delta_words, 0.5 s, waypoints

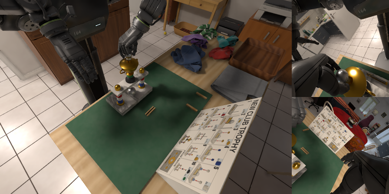R -196 303 341, -7 100 4, 77 7 -63, 81, tips 13 -13 102, 18 92 103, 3 92 104, -11 92 101, -23 89 85. L -62 343 488, 2 100 1, 92 -3 39, 20, tips 13 -18 104, 12 -63 105, 5 -38 53, -8 -36 47, -18 -35 43. Base. Camera 657, 2 79 61, 100 -3 0

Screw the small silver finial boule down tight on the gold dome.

R right 0 tipaway 0t500499499i500500500m500500500r500500500l500500499 L left 2 up 3 tipnear 1 ccw 61 tipleft 1 open 8t500507500i500497500m500501508r500502506l500501504 B500500500
